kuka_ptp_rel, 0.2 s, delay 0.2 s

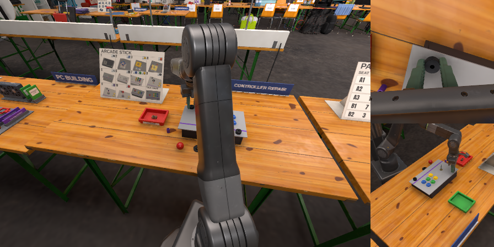R joints -40 41 67 0 72 0, 541 316 75, 0 0 -100, 63 -78 0, 24. Torso joints 380. Base. Camera -93 40 569, 67 33 -67, 45 -90 0

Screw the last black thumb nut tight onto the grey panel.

PTP_REL {A1 0.01, A2 0.09, A3 -0.11, A4 -0.07, A5 0.06, A6 23.55}
GRIP(15.0)
